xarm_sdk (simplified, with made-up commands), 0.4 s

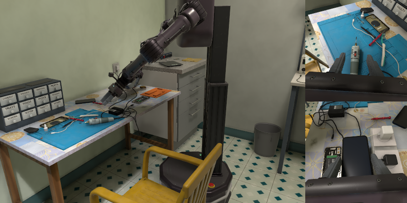R 463 -321 110, 36 61 -71, 86 -50 0, 73. L 579 155 136, 70 30 -65, 38 -92 -1, 52. Base. Camera 273 1504 603, 1 -94 -33, -100 -1 -2
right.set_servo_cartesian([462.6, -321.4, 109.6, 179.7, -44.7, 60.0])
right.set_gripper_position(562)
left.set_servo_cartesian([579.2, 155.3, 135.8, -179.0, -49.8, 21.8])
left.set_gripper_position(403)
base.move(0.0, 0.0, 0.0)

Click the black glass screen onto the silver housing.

right.set_servo_cartesian([403.7, -285.7, 105.6, 179.7, -44.6, 60.0])
right.set_gripper_position(516)
left.set_servo_cartesian([578.9, 155.4, 135.9, -179.0, -49.8, 21.8])
